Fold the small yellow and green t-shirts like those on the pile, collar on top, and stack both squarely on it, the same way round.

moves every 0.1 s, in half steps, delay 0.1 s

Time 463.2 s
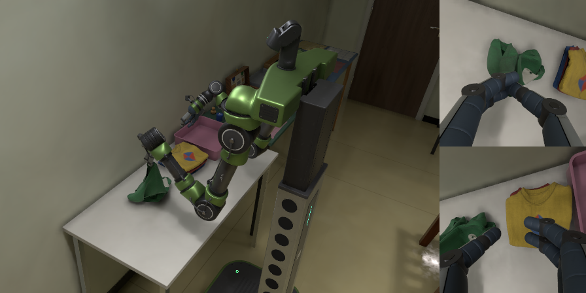C533 R476762696455589502555526580029t500476645i512523646m488523646e563766662 L444763615477593530539481590000t500498643i512500647m488488645e510769555

L517544450495498491500
L517544450495498491500
L515544449494500493500
L517546450495500491500
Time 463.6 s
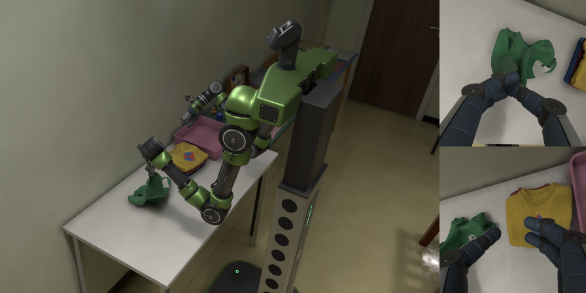C533 R476762696455589502555526580029t500476645i512523646m488523646e563766662 L446771607481594527537481591000t500498643i512500647m488488645e516770551

L517544450495498491500
L517544450495498491500
L516544452494498493500
L516544452494498493500
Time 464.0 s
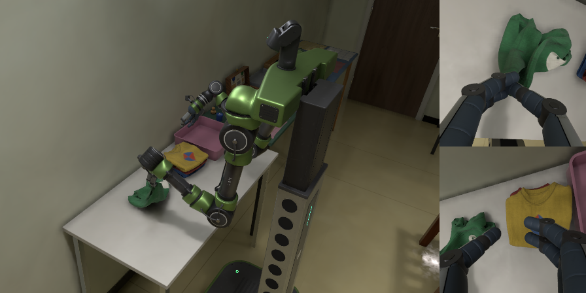C533 R476762696455589502555526580029t500476645i512523646m488523646e563766662 L449779598486596525535482592000t500498643i512500647m488488645e522771548

L517544453494498493500
L517540455495498491500
L517536459
L513528468496500494500
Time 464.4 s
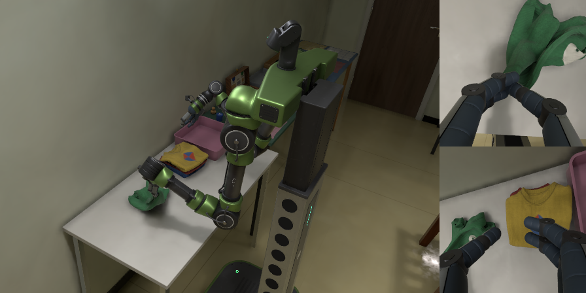C533 R476762696455589502555526580029t500476645i512523646m488523646e563766662 L451786591490597522534482593000t500498643i512500647m488488645e527771547

L509520476
L507512485
hold
hold
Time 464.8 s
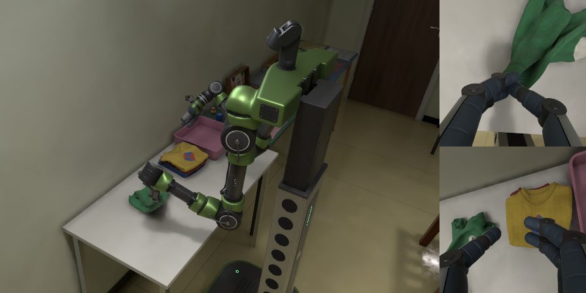C533 R476762696455589502555526580029t500476645i512523646m488523646e563766662 L453789587492598521533483593000t500498643i512500647m488488645e530771546

hold
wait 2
L504498502 B500502500
L505498504 B500504500
L507500510 B500505500
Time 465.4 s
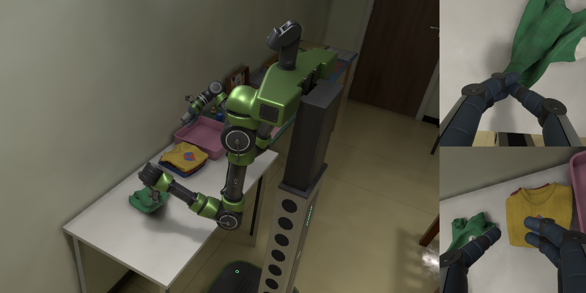C533 R475762696455589502555526580029t500476645i512523646m488523646e563766662 L453789587492598521533483593000t500498643i512500647m488488645e530771546

L509500513 B500507500
L512500517 B500509500
L515498520 B500510500
L516498523 B500511500
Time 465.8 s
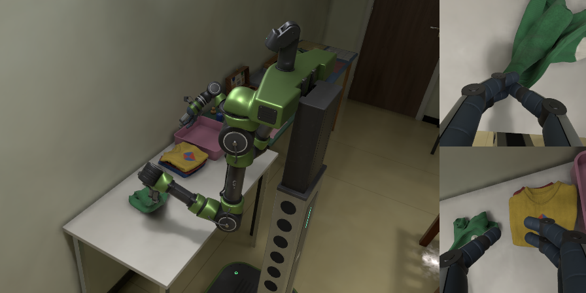C533 R474762693455589502555526580029t500476645i512523646m488523646e561766659 L452789586492598520533483593000t500498643i512500647m488488645e529771543

L518498528 B500513500
L519500531 B499514500
L521500532 B499515500
L522500532 B500516500
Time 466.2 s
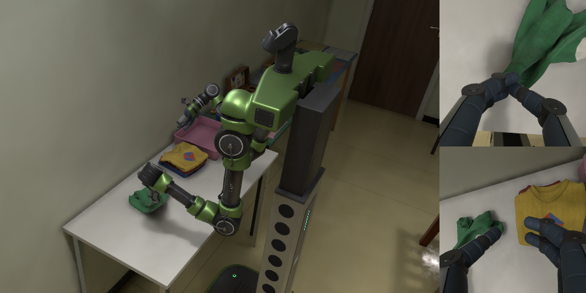C533 R471762688455589502555526580029t500476645i512523646m488523646e559766654 L452790586492598520533483593000t500498643i512500647m488488645e528771538

L522498534 B500516500
L521498536 B500516500
L522498534 B500515501
L523498535 B500515500
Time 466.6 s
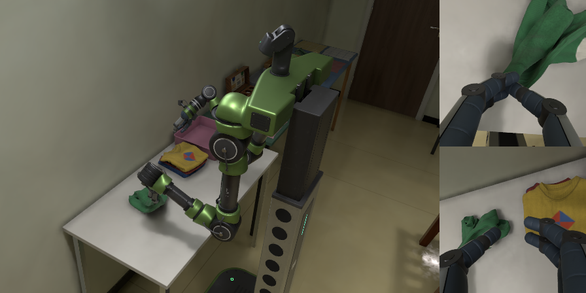C533 R467762682455589502555526580029t500476645i512523646m488523646e555766648 L452789586492598520533483593000t500498643i512500647m488488645e526771531

L522500534 B499515500
L521500532 B500514500
L520500529 B500513500
L518498528 B500512500
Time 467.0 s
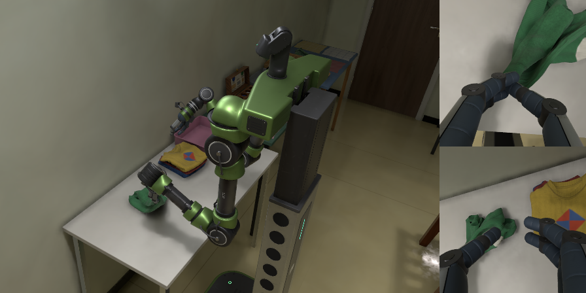C533 R464762676455589502555526580029t500476645i512523646m488523646e552766642 L452790586492598520533483593000t500498643i512500647m488488645e523771525

L517498525 B500511500
L515498520 B500509500
L514498518 B500507500
L511498514 B500505500
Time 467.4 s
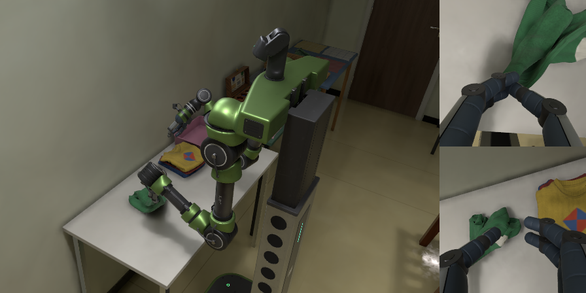C533 R462762672455589502555526580029t500476645i512523646m488523646e549766638 L452790586492598520533483593000t500498643i512500647m488488645e521771520

L508498511 B500503500
hold
hold
hold
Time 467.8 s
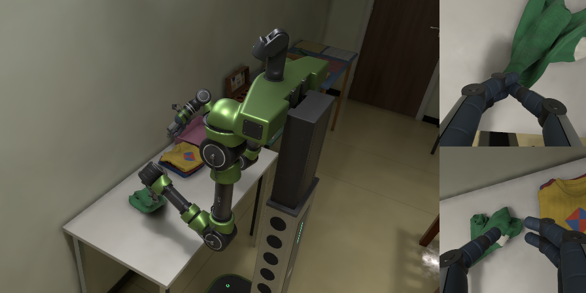C533 R461762671455589502555526580029t500476645i512523646m488523646e549766637 L453789587492598521533483593000t500498643i512500647m488488645e520771519

hold
hold
R495502491501500498500t500498500i500502500m500502500
R491504482
R480510471500500496500
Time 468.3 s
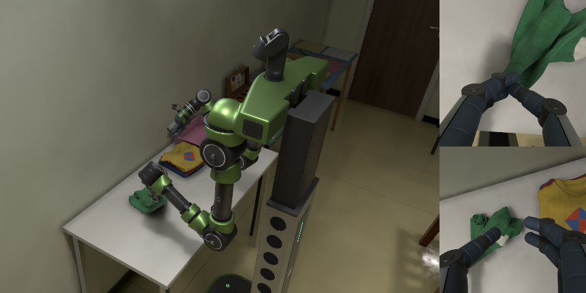C533 R461762671455589502555526580030t500476645i512523646m488523646e549766637 L453789587492598521533483593000t500498643i512500647m488488645e520771519

R474516461499502493500
R465522453501502489500
R461524446501502489500
R458528443501500487500
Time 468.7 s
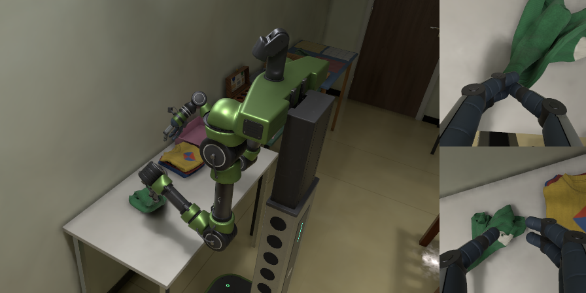C533 R457765666459591502556524579033t500474645i512525646m488525646e547766635 L453789587492598521533483593000t500498643i512500647m488488645e520771519

R457530440501500489500
R457532440501500487500
R457534440501500489500
R458536443501500489500
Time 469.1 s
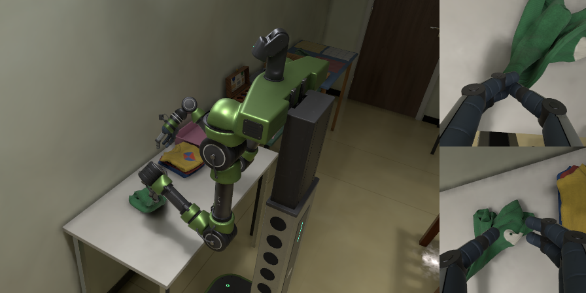C533 R450770656466594503558519579033t500474645i512525646m488525646e544766632 L453789587492598521533483593000t500498643i512500647m488488645e520771519

R460538444499500488500
R459538446500500487500
R459540446501500487500
R459542446501500489500
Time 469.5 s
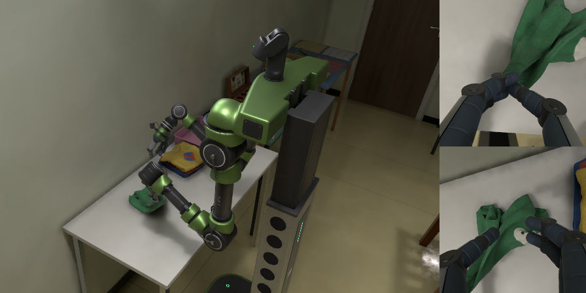C533 R443777647473596503559514579033t500474645i512525646m488525646e539765630 L453789587492598521533483593000t500498643i512500647m488488645e520771519

R461544446501500489500
R462544449499498488500
R461546451499498488500
R463548452499498488500
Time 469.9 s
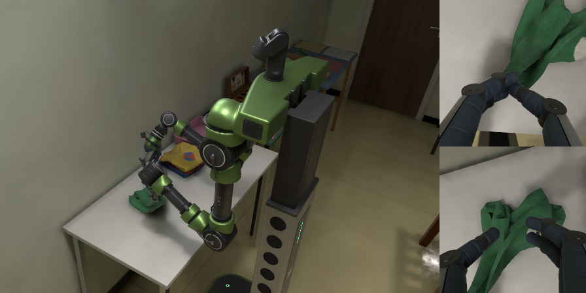C533 R436784638480598503560510579033t500474645i512525646m488525646e535763627 L453789587492598521533483593000t500498643i512500647m488488645e520771519

R463550452501498489500
R465552453501498489500
R466552455501498489500
R467554456499498488500
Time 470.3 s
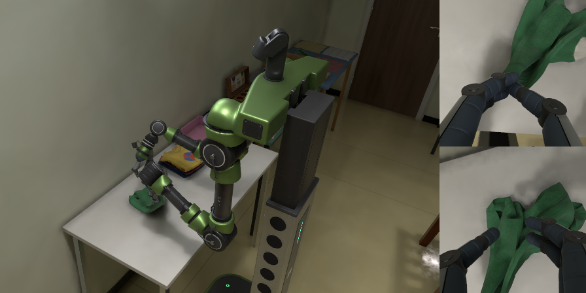C533 R429793630487599503560505580033t500474645i512525646m488525646e529761625 L453789587492598521533483593000t500498643i512500647m488488645e520771519

R468554459498498490500
R471552462500496491500
R474546466499496493500
R481538474499498493500
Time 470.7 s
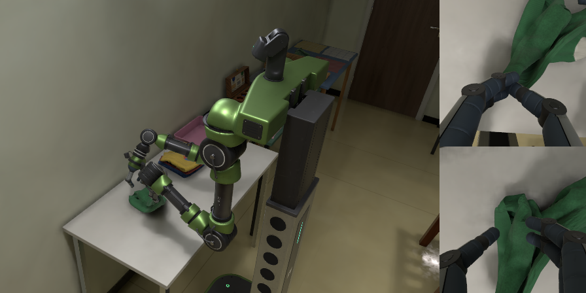C533 R423802623494600502559502581033t500474645i512525646m488525646e522757624 L453789587492598521533483593000t500498643i512500647m488488645e520771519

R487526481
R494516489
R498506495
hold
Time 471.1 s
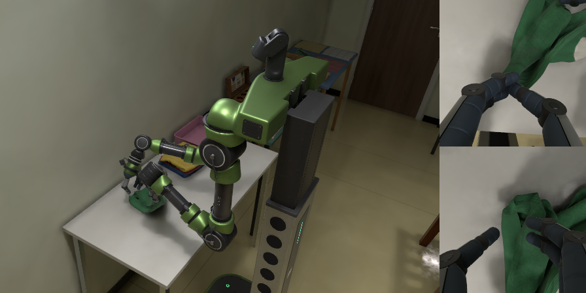C533 R420808619497600502558500581033t500474645i512525646m488525646e518755623 L453789587492598521533483593000t500498643i512500647m488488645e520771519

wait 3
R502498501
R503498504
hold
hold
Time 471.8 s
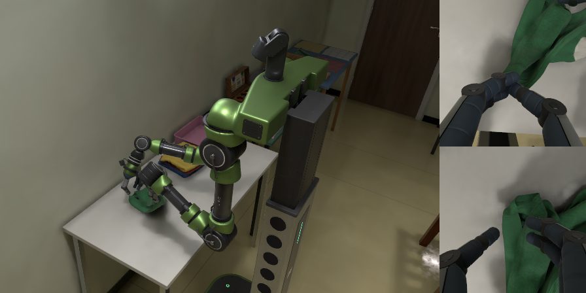C533 R420808619497600502558500581033t500474645i512525646m488525646e518755623 L453789587492598521533483593000t500498643i512500647m488488645e520771519

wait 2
R500502500500498500500t500501500i500499500m500499500
R498506499499496497500t500506499i500495499m500495499
R494512499499492497500t500502500i500499500m500499500
R494518499499490497500t500507498i500495499m500495499
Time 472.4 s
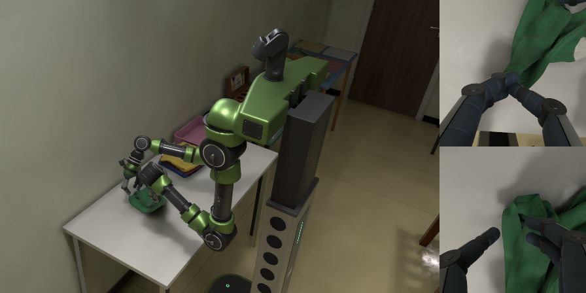C533 R420809619497600502557500582030t500476645i512523646m488523646e518754623 L453789587492598521533483593000t500498643i512500647m488488645e520771519

R491524500499490497500t500499501i500500501m500500501
R491530500497490496500
R494532499497492496500t500497501
R496532500498492499500i500501500m500501500
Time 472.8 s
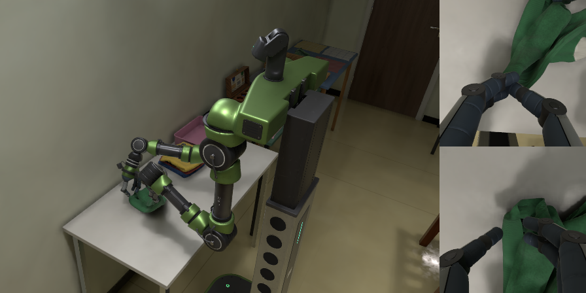C533 R419813619499600501553500585027t500478645i512522647m488522647e514752623 L453789587492598521533483593000t500498643i512500647m488488645e520771519

R500534500
R503532499500496500500
R503530499
R503528499500498500500
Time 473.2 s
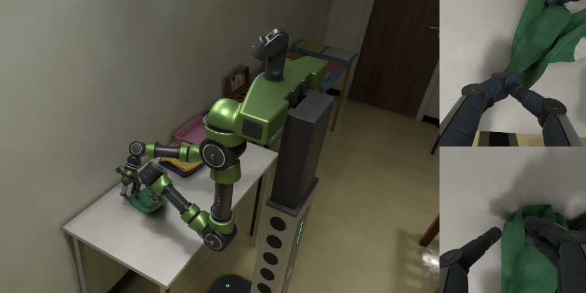C533 R418819619500600500550500587029t500477645i512523647m488523647e511749624 L453789587492598521533483593000t500498643i512500647m488488645e520771519

R503522499
R502516501
R502508501
hold
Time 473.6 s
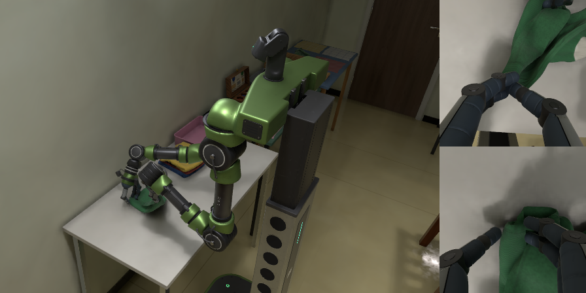C533 R418823619501600500549500587029t500477645i512523647m488523647e510748624 L453789587492598521533483593000t500498643i512500647m488488645e520771519

hold
hold
hold
Rt500502500i500497500m500497500
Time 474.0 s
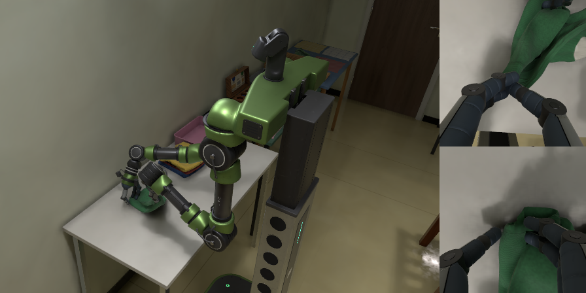C533 R418824619500600500549500587029t500477645i512523647m488523647e510748624 L453789587492598521533483593000t500498643i512500647m488488645e520771519

Rt500505500i500495500m500495500
Ri500495500m500495500
Rt500505500i500495500m500495500
Rt500505500i500495500m500495500
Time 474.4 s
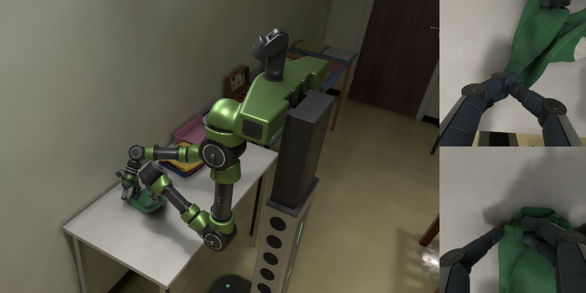C533 R418824619500600500549500587021t500480645i512519647m488519647e510748624 L453789587492598521533483593000t500498643i512500647m488488645e520771519

Rt500505500i500495500m500495500
Rt500505500i500494500m500495500
Rt500505500i500494500m500495500
Rt500505500i500494500m500494500
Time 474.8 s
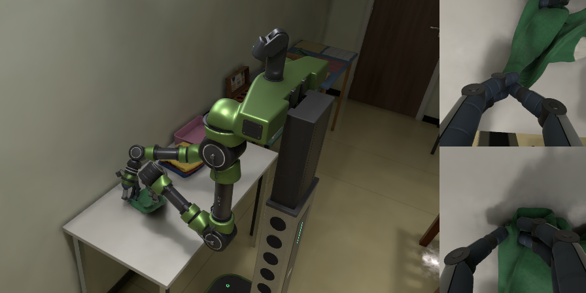C533 R418824619500600500549500587010t500486645i512513647m488513647e510748624 L453789587492598521533483593000t500498643i512500647m488488645e520771519

Rt500505500i500494500m500494500
Rt500505500i500494500m500494500
Rt500505500i500494500m500494500
Rt500506500i500493499m500493499
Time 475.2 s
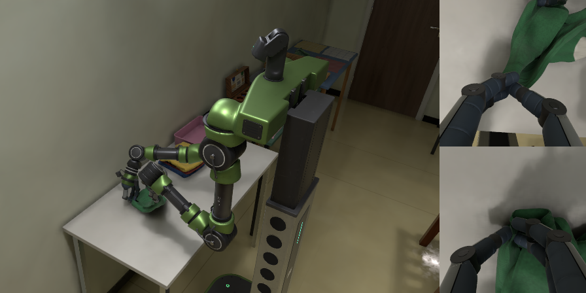C533 R418824619500600500549500587000t500492646i512507647m488507647e510748624 L453789587492598521533483593000t500498643i512500647m488488645e520771519

Rt500503499i500496499m500495499
Rt500511495i500490496m500490496
Rt500519490i500483492m500483492
Rt500526484i500478488m500478488
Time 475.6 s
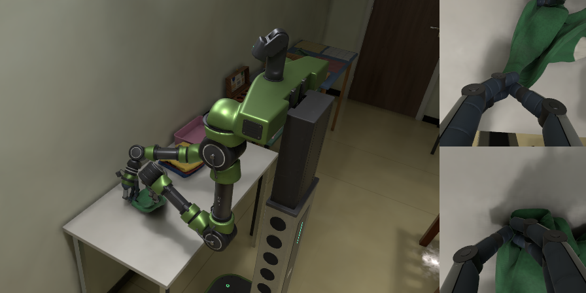C533 R418824619500600500549500587000t500493646i512504648m488505648e510748624 L453789587492598521533483593000t500498643i512500647m488488645e520771519

hold
hold
Rt500524486
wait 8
R505492504501500503500 L500496500
R508486511 L496494500
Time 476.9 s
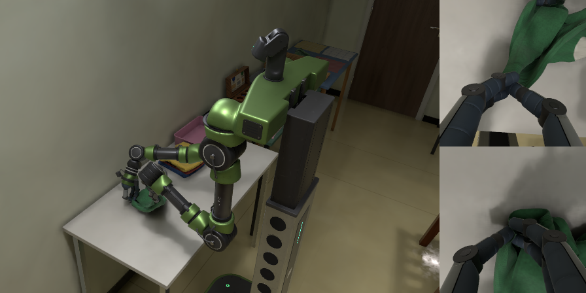C533 R418824619500600500549500587000t500494646i512504648m488504647e510748624 L453789587492598521533483593000t500498643i512500647m488488645e520771519

R516476518502502505500 L488492501501500503500
R521468525501504507500 L484490501
R525458532502504510500 L479486501502502505500
R527452537501504512500 L475482502502502505500
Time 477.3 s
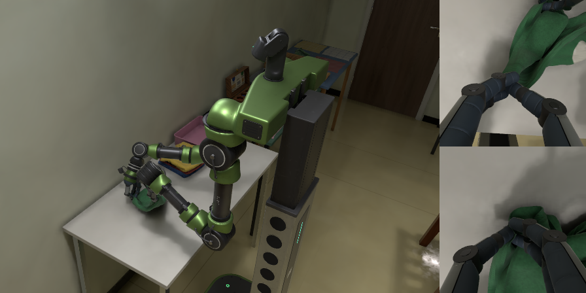C533 R420820622497600501550501587000t500494646i512504648m488504647e514752625 L450788587491597521533483593000t500498643i512500647m488488645e519771519

R529446538501504512500 L474478503502502505500
R531446539501504512500 L472476503502500505500
R531444539504504511500 L473476505502500505500
R529444538504504511500 L472474507504500506500
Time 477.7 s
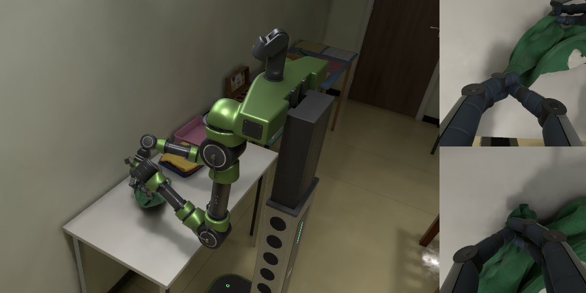C533 R424811629490599502552504586000t500494646i512504648m488504647e523757626 L446785588488597522535483592000t500498643i512500647m488488645e515771522

R529444538504504511500 L473474510504502506500
R528444535501504512500 L475472511504502506500
R528442535501504512500 L476470513504502506500
R528442535503504512500 L476468513504500506500
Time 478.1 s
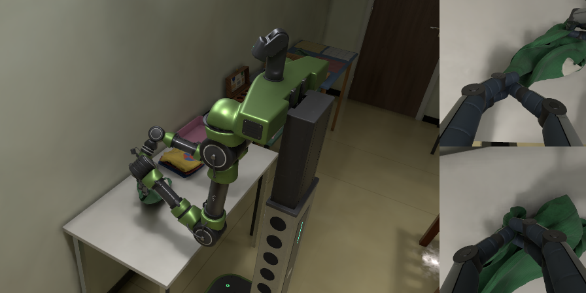C533 R428802635483599504553506584000t500494646i512504648m488504647e529761627 L441781589486596525536482592000t500498643i512500647m488488645e511771524

R528442535504502511500 L475466515504500506500
R530444536504502511500 L475464515503500508500
R528444535502502510500 L476462518503502508500
R528444535502502510500 L476460518503502508500
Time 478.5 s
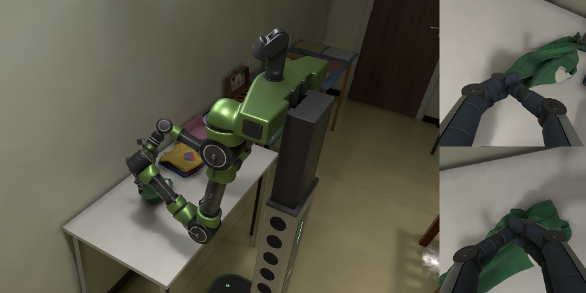C533 R433792641477597506554508584000t500494646i512504647m488504647e534763628 L436775592482595526537482591000t500498643i512500647m488488645e506771526

R529442533502502510500 L475458519504500506500
R529442533504502511500 L475458519506500507500
R528440531504502511500 L476456518506500507500
R526438530504502511500 L476454518505502509500
